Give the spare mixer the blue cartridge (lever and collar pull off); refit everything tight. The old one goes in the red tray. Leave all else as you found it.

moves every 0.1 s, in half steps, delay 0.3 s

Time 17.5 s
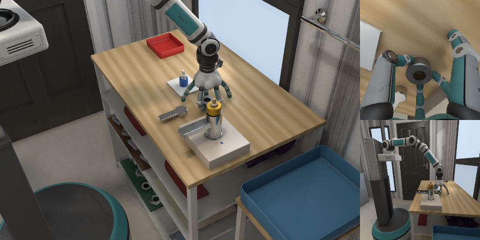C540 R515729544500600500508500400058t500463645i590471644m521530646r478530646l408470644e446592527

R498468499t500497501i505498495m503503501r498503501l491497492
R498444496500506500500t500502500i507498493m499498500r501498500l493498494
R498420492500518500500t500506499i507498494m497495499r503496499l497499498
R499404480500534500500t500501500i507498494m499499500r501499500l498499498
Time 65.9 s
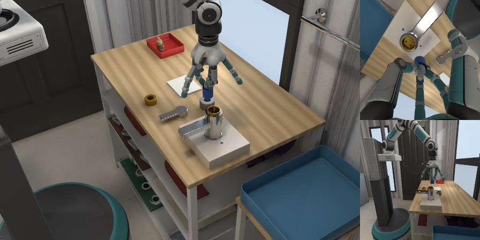C540 R515679502499600500468500595017t500485644i590471645m510514646r490514646l404469642e438551503

R502508487
R499500497
hold
hold
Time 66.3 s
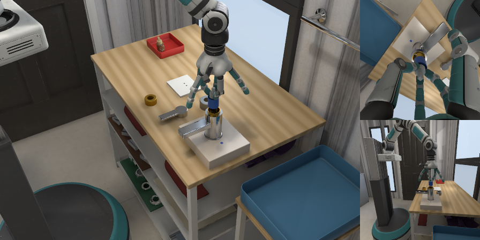C540 R518681493499600500468500595017t500485644i589471645m510514646r490514646l404469642e439554499

hold
Rt500529477m480475476r520476477
R496498502
hold
hold
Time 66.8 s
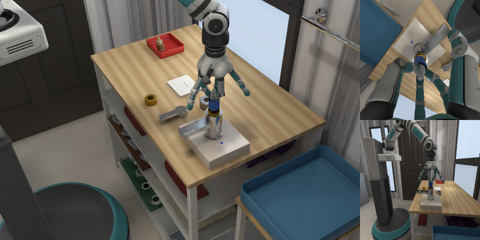C540 R518681493500600500468500595017t500485644i589471645m510514646r490514646l404469642e439554499

R497496501
hold
R497498501501500498500
R497502498503500499500
R498504496506502502500
R498508496
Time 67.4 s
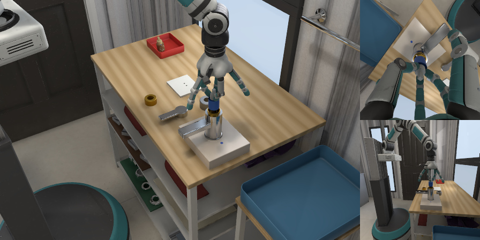C540 R518681493500600500468500595017t500485644i589471645m510514646r490514646l404469642e439554499

R497510498503500499500
R497508501
R497508501
R497508501
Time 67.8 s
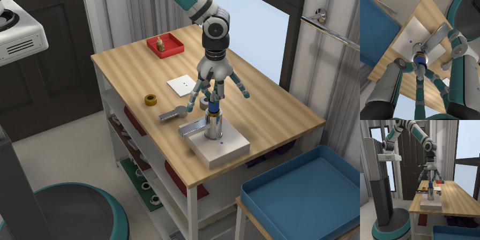C540 R517683493499600503468497595017t500485644i589471645m510514646r490514646l404469642e440555498

R497508501
R497508501
R497514501
R496518499
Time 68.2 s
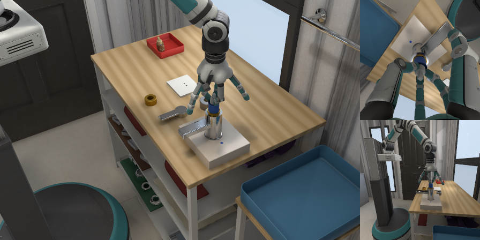C540 R518685493499600503468497595017t500485644i589471645m510514646r490514646l404469642e440557498

R496520499
R496518499
R496522499
R496524499t500529478
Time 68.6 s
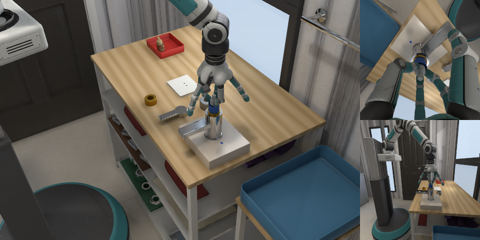C540 R518687493500600503468497595017t500485644i589471645m510514645r490514645l404469642e441558498

R496524499
R494526498
R493526500
R494526501
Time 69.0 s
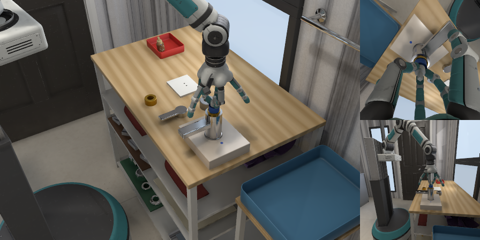C540 R518688493500600503468497595017t500485644i589471645m510514645r490514645l404469642e441559498

R496524499
Rt500530475m482475478r518475478
hold
hold
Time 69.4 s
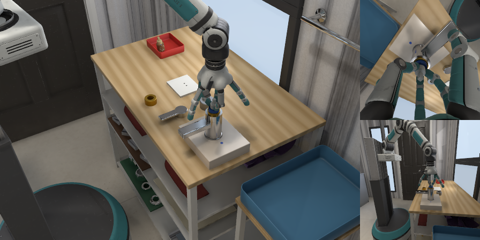C540 R518690493500600503468497595017t500485644i589471645m510514645r490514645l404469642e442561498

R494512501
R494504501t500524484m486480485r514480485
R496500499t500509495m495493496r505493496
R494496498t500500499m500500501r501500500
Rt500500499m500501500r500501500
R496498499t500500499m500500499
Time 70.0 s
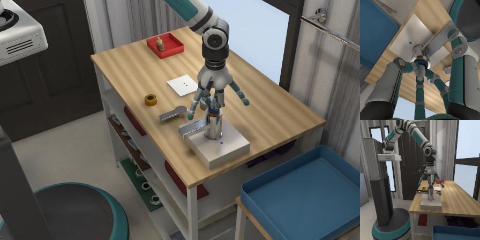C540 R518690493499600504468497595018t500484644i589471645m511514645r490514646l404469642e442560498

Rt500500499m500500499r500500499
Rt500499499m501501499r500501499
R496494499
R497478501t500496500i503499499m503504500r498504499l498499499
R497458501t500497501i509497495m502503501r498504500l494498496
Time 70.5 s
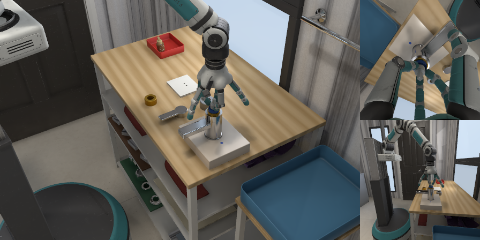C540 R518690493499600503468497595023t500482644i589471645m511516645r488516646l404469642e442560498

R496444502t500493502i513496493m504505501r496506500l492497494
R494440505t500490502i514495491m505507501r495507501l495498496
R481454516t500487502i512496491m507510501r494509501l489497491
R468474532t500486501i509497492m508510500r493509501
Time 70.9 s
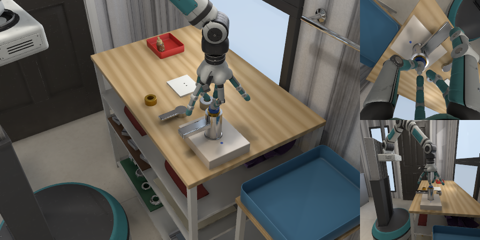C540 R517683493500600503468497595031t500477645i597469641m514519646r486520645l400467640e439555498

R450498551i507497494m506509501r494508501l491497492
R438516564m504505500l493498494
R427534574497500501500m502503500l496499496
R422544577l496499496
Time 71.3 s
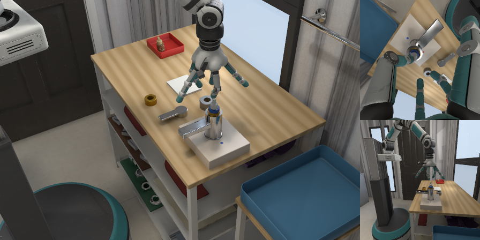C540 R511677499500600503468497595059t500462646i610464631m522530646r478530646l392465634e435547501

R422552577l496499496
R425554577l498499498
R425558577500500500500i500500499
R426560575498500499500l498499497
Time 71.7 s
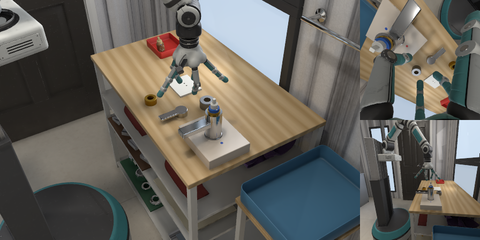C540 R495686516499600502468498595064t500460646i612463630m524533646r477533647l391465632e433543510

R427564574i501500499l496499496
R428564572l496499496
R431564569500500500500l498499498
R436560565l498499498
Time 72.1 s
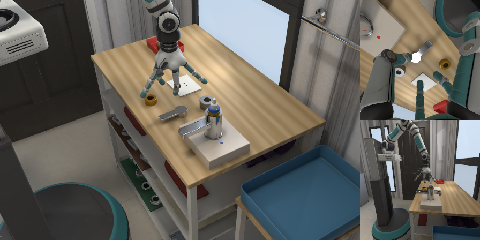C540 R479700533500600501468499595064t500460646i612463629m524533646r477533647l391465633e433547522

R441556557500500500500
R451550549l496499496
R463540535500500500500
R474532523
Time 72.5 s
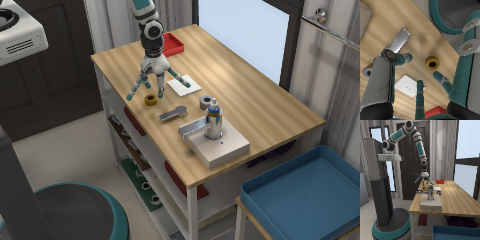C540 R464715548500600500468500595064t500460646i613463629m524533646r477533647l391465633e434555535

R486518513l498499498
hold
hold
Rl496499496
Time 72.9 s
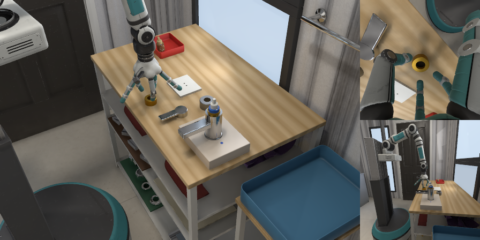C540 R460721553500600500468500595064t500460646i613463629m524533646r477533647l391465632e434560541

hold
hold
R499498497
R501498496
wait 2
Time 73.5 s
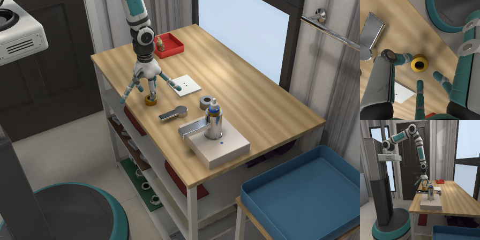C540 R460721553500600500468500595064t500460646i613463629m524533646r477533647l390465632e434560541

hold
R500518500
R502534501t500501500m499499500r501498500
R500538500t500505500m497496500r503495500
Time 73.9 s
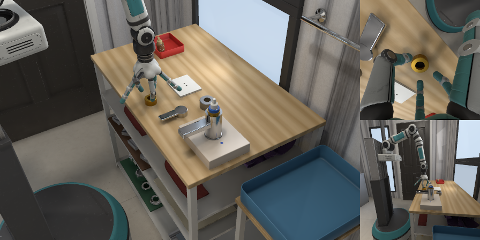C540 R460721553500600500468500595064t500460646i613463629m524533646r477533647l390465632e434560541

R500530500t500508500m495493500r505493500
R498516499t500510500m494492500r506491500
R498504499t500510500m493491500r503495500
Rt500504500m497496500r504495500
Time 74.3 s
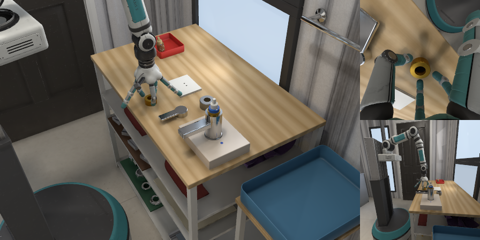C540 R460728553500600500468500595056t500464646i613463629m522530647r479529647l390465632e437567542

Rt500500499m500499499r502498499
Rt500514493i497501503m493489494r509488494l499499498
Rt500527485i494502505m486480488r515480487l501500501
Rt500535478i494502505m481474482r519474481l504501503
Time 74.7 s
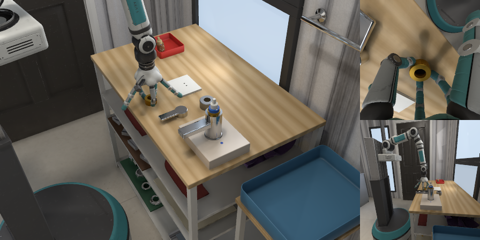C540 R460729553500600500468500595044t500470647i613463629m518525647r482524647l390465632e437568542

Rt500534477i494502505m480474481r519474480l505502504
R499494497t500534477i494502505m480473480r519473480l506502504
R499476497i494502505l506502504
R501456496500498500500i494502504l506502504
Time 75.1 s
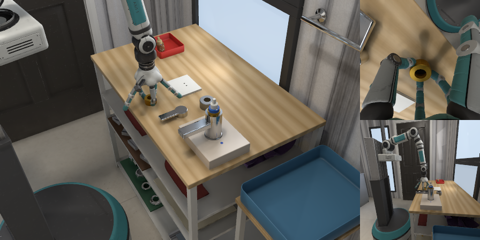C540 R460729553500600500468500595040t500473645i606465635m518524646r484523646l395466636e437568542

R509434487500490500500i494502504m480473480r520473480l507502504
R523418474500480500500i494502504l507502504
R540412457500472500500i494502504l506502503
R553412444500468500500l506502503
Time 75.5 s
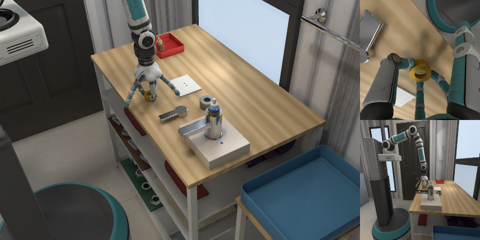C540 R461721552500600500465500594040t500473645i599468640m518524646r484523646l402468641e435560540

R563418434500466500500
R567428427500466500500
R571436422499466502500
R573440422500464500500
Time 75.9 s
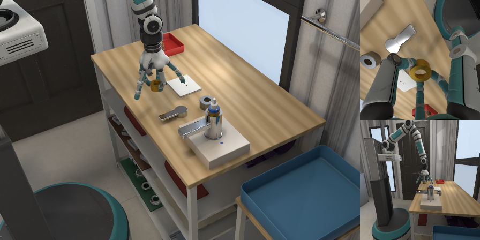C540 R472702541501600500445500583040t500473645i594469643m518524646r484523646l409471644e432546528

R575444420498464499500
R576450419498464499500
R577454417500464500500
R577458417500466500500
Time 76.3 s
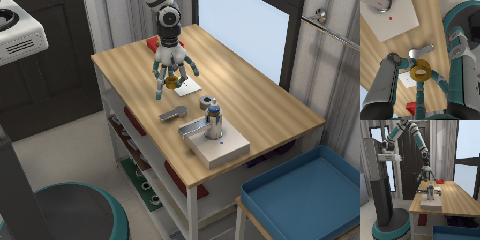C540 R488689524500600500425500566040t500473645i594469644m518524646r484523646l410471645e431542516

R575466420498468499500
R568472426498470499500
R558480438498474499500
R548488448498480499500
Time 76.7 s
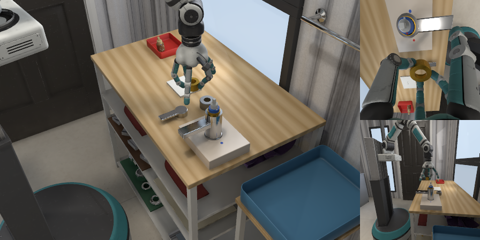C540 R505680506500600500410500544040t500473645i594469644m518524646r484523646l410471645e434545506

R532502464500488500500
R519510476500494500500
R508508488
R501502498499500497500
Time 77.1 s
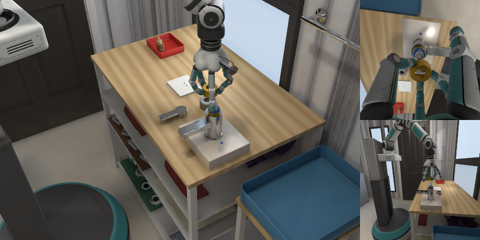C540 R516678494499600500404499530040t500473645i594470644m518524646r484523646l410471645e438551500

hold
hold
R497496501m479473480l501500500
hold
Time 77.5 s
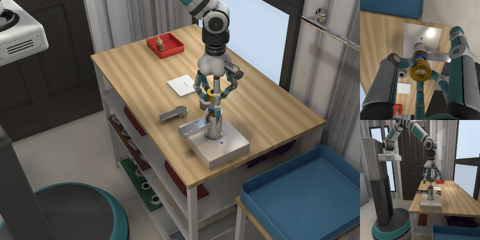C540 R518680493500600500404500529040t500473645i594470644m518524646r484523646l410471645e438553499

R496496502
hold
hold
R496496499
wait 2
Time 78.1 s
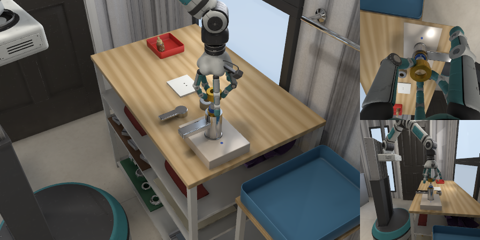C540 R518680493500600500404500529040t500473645i594470644m517524646r484523646l411471645e438553499

R499512502
R499528502
R499536502t500533478m479472479
R497534501
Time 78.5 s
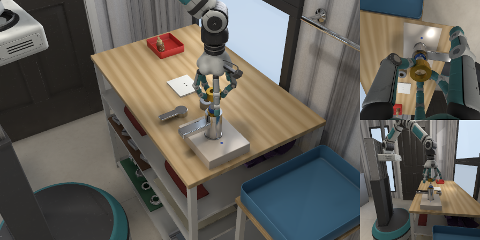C540 R518680493500600500404500529040t500473645i594470644m517524646r484523646l411471645e439553499

R497526501
R496520499
R497514501
R497512501
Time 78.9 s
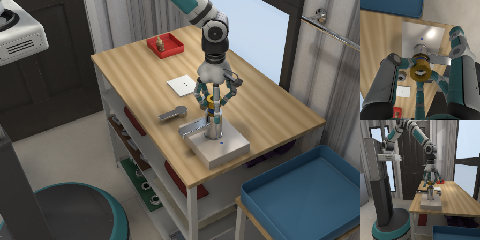C540 R518688493500600500404500529040t500473645i594470644m517524646r484523646l411471645e441558499

R497510501
R497508501
R497504501
hold
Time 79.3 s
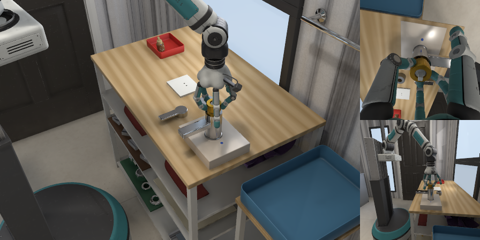C540 R518692493500600500404500529040t500473645i594470644m517524646r484523646l411471645e442560499

hold
R497500501500522500500
R497500501500550500500
R497500501500576500500
R497500501500594500500
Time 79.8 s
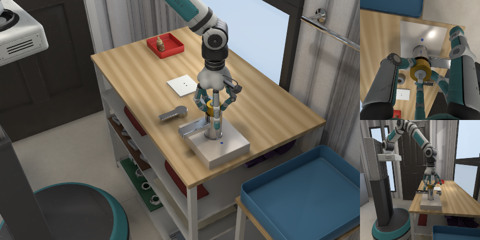C540 R518692493500600500405500531040t500473645i594470644m517524646r484523646l411471645e442561499

R497500501500600500500
R496500499500602500500
R496500499500604500500
R497500501500604500500
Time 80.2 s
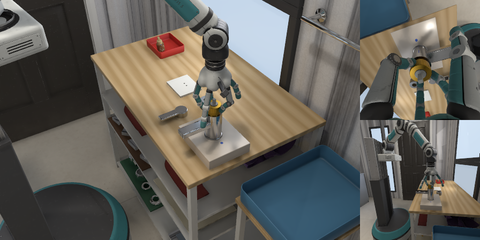C540 R518692493500600500439500579040t500473645i594470644m517524646r484523646l411471645e442561499

R496500502498604499500
R496500502498604499500
R496500502500602500500
R496500502500602500500
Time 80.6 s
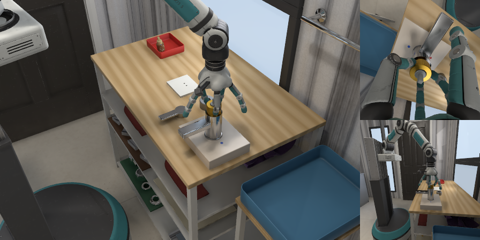C540 R518692493500600500512500599040t500473645i594470644m517524646r484523646l411471645e442561499

R496500502500604500500
R496500502501604498500
R497500501501602498500
R499500502500602500500
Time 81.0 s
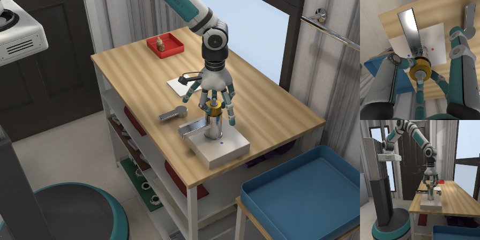C540 R518692493500600500578500562040t500473645i594470644m517524646r484523646l411471645e442561499

R498500503500604500500
R498500503500604500500
R499500502501602498500
R499500502501602498500
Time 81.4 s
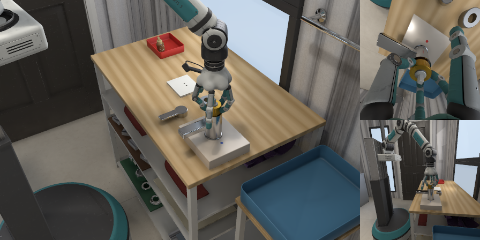C540 R518692493500600499599500490040t500473645i594470644m517524646r484522646l411471645e442561499

R499500502501604498500
R499500502500604500500t501533479m481472480
R499500502500602500500
R499500502501602498500
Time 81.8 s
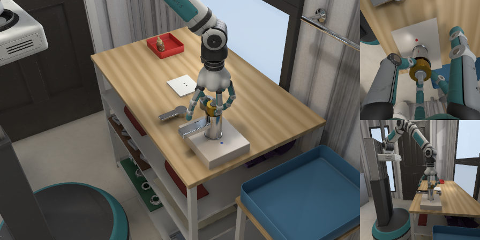C540 R517693493500600500564500423040t500473645i594470644m517524646r483522646l411471645e442561499

R499500502501602498500
R499500502501604498500
R500500500500604500500
R500500500500602500500
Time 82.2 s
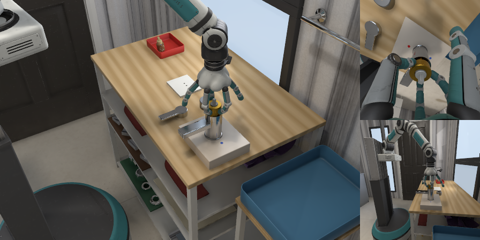C540 R517693493500600500491500400040t500473645i594470644m517524646r484523646l411471645e442561499

R500500500501602498500
R500500500501600498500
R500500500500584500500
R498500499500562500500
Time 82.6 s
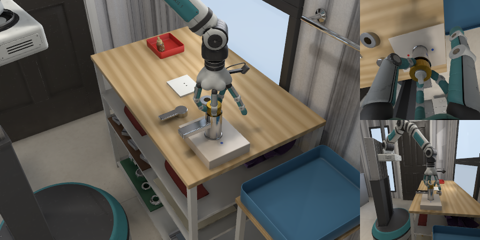C540 R517693493500600500424500435040t500473645i594470644m518524646r484523646l411471645e442561499

R498500499500534500500
hold
hold
R497496501t501526486m484478486r515478486
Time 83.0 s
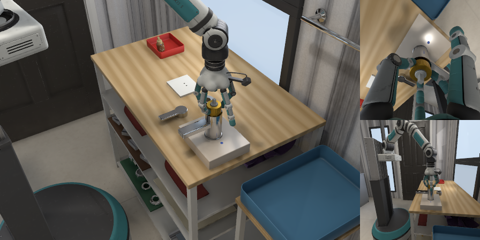C540 R518693493500600500401500485040t500473645i594470644m518524646r484523646l411471645e442562499

R497494501t500509496m494492496r505492496
R498494499499498497500t500500499m500500501r500501500
R498494499t500500499m500501500
R498494499500498500500t500500499r500501500
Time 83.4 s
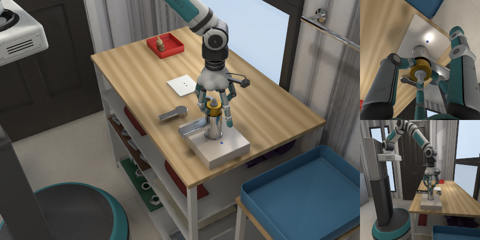C540 R518692493499600500401500487040t500472646i594470644m518524646r484523646l411471645e442561499

R498496499500496500500t500500499m500500499
R498496499500476500500t500498500i501500499m501502499r499502499l498500499
R497496501500452500500t500494500i507498495m504504499r496505499l491497495
R497498501500426500500t500493501i511496492m504505500r495506499l487496493
